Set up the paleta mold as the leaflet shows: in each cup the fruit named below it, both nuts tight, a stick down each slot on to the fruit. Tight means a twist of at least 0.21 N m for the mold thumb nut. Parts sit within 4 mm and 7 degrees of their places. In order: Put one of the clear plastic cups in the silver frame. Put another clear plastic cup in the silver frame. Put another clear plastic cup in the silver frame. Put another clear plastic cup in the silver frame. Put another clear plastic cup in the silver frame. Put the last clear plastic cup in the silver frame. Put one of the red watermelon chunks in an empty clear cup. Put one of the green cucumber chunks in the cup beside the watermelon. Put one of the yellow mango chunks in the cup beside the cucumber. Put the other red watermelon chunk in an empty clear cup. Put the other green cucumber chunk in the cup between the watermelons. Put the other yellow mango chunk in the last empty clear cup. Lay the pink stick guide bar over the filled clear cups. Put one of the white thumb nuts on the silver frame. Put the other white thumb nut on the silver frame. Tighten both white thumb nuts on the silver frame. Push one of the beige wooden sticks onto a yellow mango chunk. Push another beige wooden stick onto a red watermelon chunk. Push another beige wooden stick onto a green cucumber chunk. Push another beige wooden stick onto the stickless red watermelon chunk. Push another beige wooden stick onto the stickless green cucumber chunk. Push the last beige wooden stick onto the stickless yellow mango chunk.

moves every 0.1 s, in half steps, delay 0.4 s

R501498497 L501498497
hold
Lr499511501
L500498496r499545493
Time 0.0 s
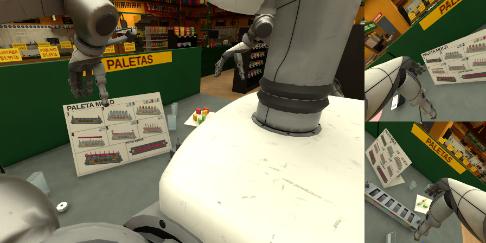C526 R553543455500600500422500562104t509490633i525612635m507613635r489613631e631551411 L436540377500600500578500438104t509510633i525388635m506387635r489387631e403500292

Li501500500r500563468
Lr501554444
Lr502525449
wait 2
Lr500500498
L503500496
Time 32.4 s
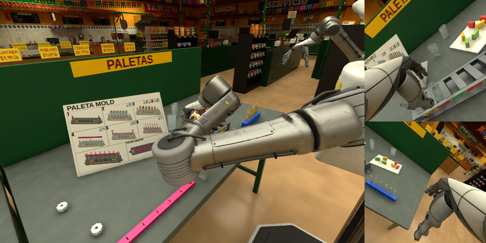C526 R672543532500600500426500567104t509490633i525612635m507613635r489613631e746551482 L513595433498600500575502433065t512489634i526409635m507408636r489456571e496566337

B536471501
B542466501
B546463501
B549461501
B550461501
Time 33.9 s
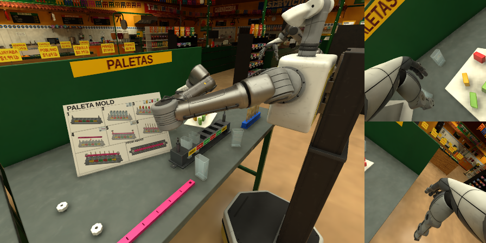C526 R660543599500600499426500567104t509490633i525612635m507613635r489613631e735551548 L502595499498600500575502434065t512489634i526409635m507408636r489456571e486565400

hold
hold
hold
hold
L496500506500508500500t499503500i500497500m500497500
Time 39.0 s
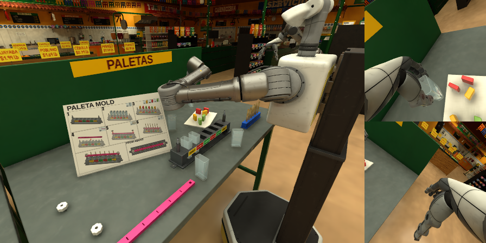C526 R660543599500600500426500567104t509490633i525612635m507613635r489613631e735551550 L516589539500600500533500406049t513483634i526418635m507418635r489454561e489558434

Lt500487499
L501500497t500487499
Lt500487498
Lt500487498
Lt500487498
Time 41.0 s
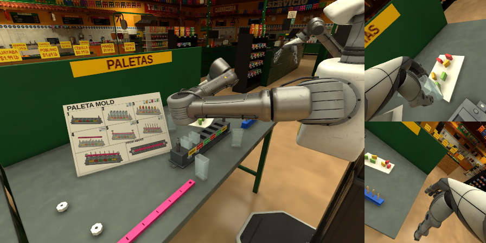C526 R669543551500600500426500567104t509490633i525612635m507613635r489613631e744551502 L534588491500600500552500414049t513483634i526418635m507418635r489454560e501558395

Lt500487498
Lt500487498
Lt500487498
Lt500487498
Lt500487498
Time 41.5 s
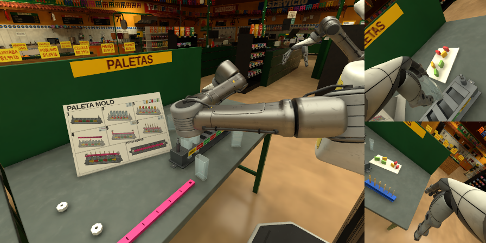C526 R672542533500600500426500567104t509490633i525612635m507613635r489613631e747551485 L537587474500600500552500414048t513483634i526418635m507418635r489454560e504558378

Lt500487498
Lt500487498
Lt500487498
Lt500487498
Lt500487498
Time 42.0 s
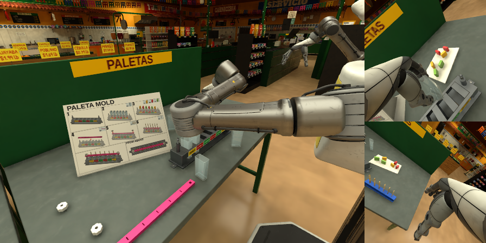C526 R672543534500600500426500567104t509490633i525612635m507613635r489613631e747551485 L538587474500600500551500414048t513483634i526418635m507418635r489454560e504558378

L505500497500496500500t500487498
L514502497500490500500t500487498
L526504498500482500500t500487498
L535508498500476500500t500487498
L539508498500474500500t500487498
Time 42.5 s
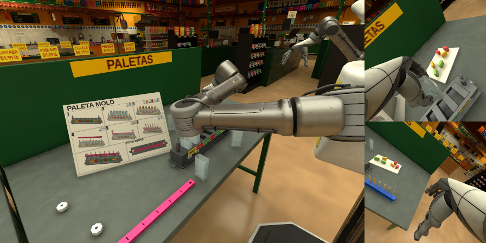C526 R672543534500600500426500567104t509490633i525612635m507613635r489613631e747551485 L537588474500600500552500414048t513483634i526418635m507418635r489454560e504558378

L541508497500474500500t500487498i499506499e523498542
L532508497501480502500t500487498e518484536
L521504498501486502500t500487498e509482522
L513500498500492500500t500487499e508490516
Lt500487499e504494507
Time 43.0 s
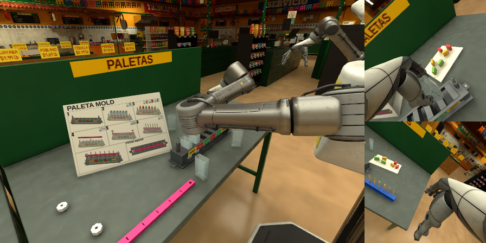C526 R672543534500600500426500567104t509490633i525612635m507613635r489613631e747551485 L546590475500600500568500426048t513483634i526418635m507418635r489454560e509561386

L501498497t500487499
Lt500487498
Lt500487498
L500500496t500487498
L501502493t500487498e497490499
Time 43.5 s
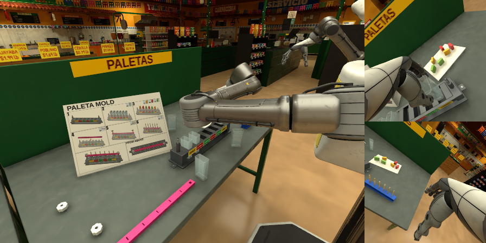C526 R672543534500600500426500567104t509490633i525612635m507613635r489613631e747551485 L550591475500600500574501433049t513483634i526418635m507418635r489454560e511558391

L501506493t500487498e495480498
L500508496t500487498e495480498
L500508496t500487498e497490499
L500508496t500487498
L501516497t500487498
L500526500498500501500t500487498
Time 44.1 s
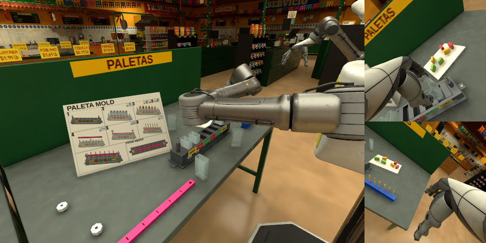C526 R672543534500600500426500567104t509490633i525612635m507613635r489613631e747551485 L550593474500600500574500433049t513483634i526418635m507418635r489454560e510555390

L501538502496500502500t500487498
L502550499t500487498
L503546496t500487498
L503534496t500487498
L501518497t500487498
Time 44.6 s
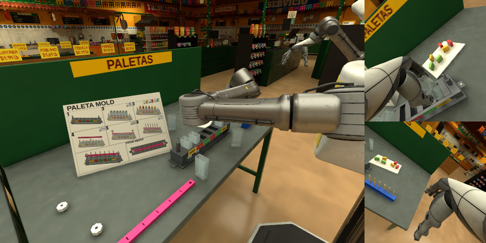C526 R672543534500600500426500567104t509490633i525612635m507613635r489613631e747551485 L550598474499600499574500433049t513483634i526418635m507418635r489454560e510556390

L501506497t500488498
Lt500488498
Lt499488498
Lt499489499i499506500m500506499
Lt500495500i500503500m500503500
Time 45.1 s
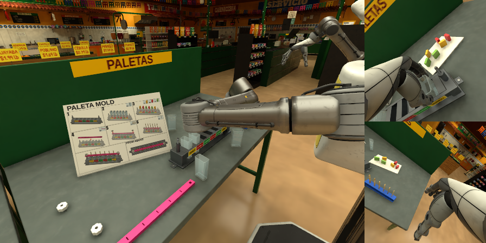C526 R672543534500600500426500567104t509490633i525612635m507613635r489613631e747551485 L550608475499600498574500433048t513482634i526417635m507417636r489454560e512562390

L500500496t500501500i500500499m500499500
Li500499500
Lt500501500i500499500
L501498497t500501500i500499500m500499500
Lt500502500i500499500m500498500
L501496497t499505500i500494500m500494500r500501502
Lt499508500i500492500m500491500r500501505
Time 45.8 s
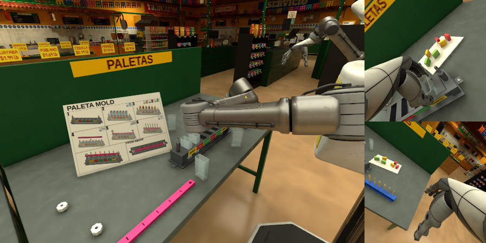C526 R672543534500600500426500567104t509490633i525612635m507613635r489613631e747551485 L550608474499600499574500433052t513484634i526416635m507416636r489454560e512563390

L499484498t499509500i500491500m500491500r500502508
L499470498t499506500i500494500r500502507e496474506
L495456498500498500500r500501505e497470508
L487446500500496500500r500501503e496468504
L461452506500486500500r500500502
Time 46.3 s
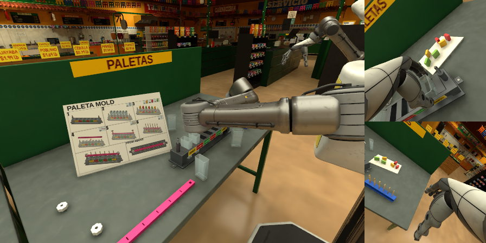C526 R672543534500600500426500567104t509490633i525612635m507613635r489613631e747551485 L551607474499600498574500433065t512490634i526409635m507408636r489455563e512563390

L429468514500474500500
L407484520500466500500r500500501
L399496522503462501500
L399502522503462501500e502496504
L399504522503462501500e505492511
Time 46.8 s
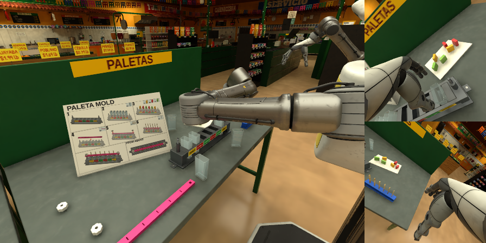C526 R672543534500600500426500567104t509490633i525612635m507613635r489613631e747551485 L544596476499600498579500439074t511495634i526404635m507404636r489457570e510555390

L396504521501462502500e510494515
L396504521501462502500e515494526
L399506522504462503500e519494529
L401506521504462503500
L409508519502466504500
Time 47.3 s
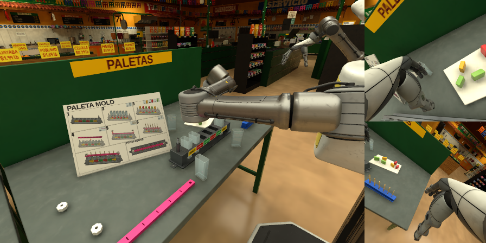C526 R672543534500600500426500567104t509490633i525612635m507613635r489613631e747551485 L517596483501600499596499470074t511494634i526404635m507404636r489457571e510553391

L422512515502472504500
L445514510502480504500
L469516505502488504500
L487514502502494504500
L496506497
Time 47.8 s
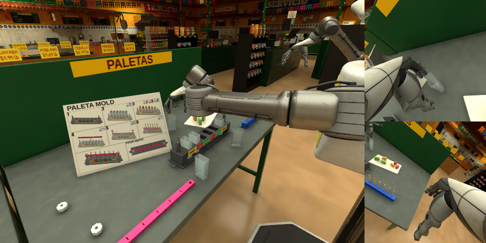C526 R672543534500600500426500567104t509490633i525612635m507613635r489613631e747551485 L490598489501600499600499504074t511494634i526404635m507404636r489457571e516551399

hold
hold
hold
hold
hold
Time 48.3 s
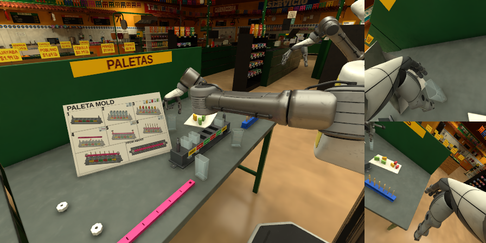C526 R672543534500600500426500567104t509490633i525612635m507613635r489613631e747551485 L484601491500600499599500513074t511494634i526404635m507404636r489457571e520552404

hold
L501498497
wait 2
L501508497502500499500t500498500i500502500m500502500
L499518498t501496500i500505500m500505500
L499526498
L499528498t501496500i500505500m500505500
L501524497t501496500i500505500m500505500
L501516497t501496500i500505500m500506500
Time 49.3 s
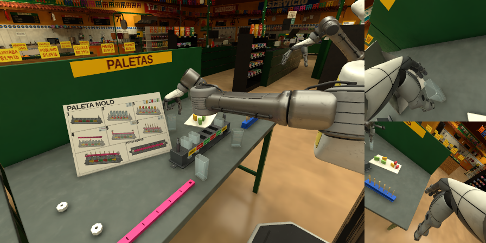C526 R672543534500600500426500567104t509490633i525612635m507613635r489613631e747551485 L484603491500600500599500512072t511494634i526405635m507405636r489457571e520553404

L500508496t501496500i500505500m500506500
Lt501496500i500505500m500506499
Lt501496500i500505500m500506499
L501496497t501496500i500505500m500506500
Lt500501500i500505500m499500500
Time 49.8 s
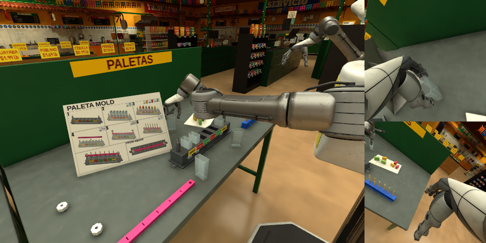C526 R672543534500600500426500567104t509490633i525612635m507613635r489613631e747551485 L484609491500600500599500512057t512488634i526413635m507414636r489457571e522557405

Lt500497500i500501500m500501500
Lt501491499i499502499m500502498r500500498
L501496497t501486498i499503499m500505498r500500497
L504484496t501487498i499505499r500500497
L510472493502504499500t501488499i500507499m500507499r500500497e489484496
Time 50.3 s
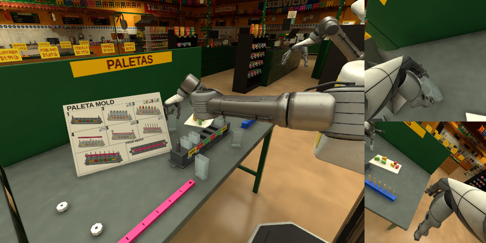C526 R672543534500600500426500567104t509490633i525612635m507613635r489613631e747551485 L484610491500600500599500512051t512487634i526419636m506419636r489457571e522557404

L526466485502512499500t500489499r500500497e474482480
L545464475500520500500t500489499r500500497
L563464466499526498500t501488499r500499497
L576466459499532498500t501488499i499505500r500499497
L580468459499534498500t501487499r500499497
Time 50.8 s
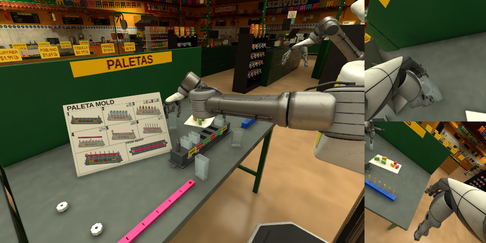C526 R672543534500600500426500567104t509490633i525612635m507613635r489613631e747552485 L485606491500600501599500510049t513484634i526419635m507419635r489457567e520555403

L581470461499536498500t501487499r500499497e474490462
L581470461497536499500t501488499i499506499e478486466
L580470459496536497500t501488499r500499498e482492469
L580470459498534496500t501488499r500498499e486492476
L580470459499534498500t501488499e487488479
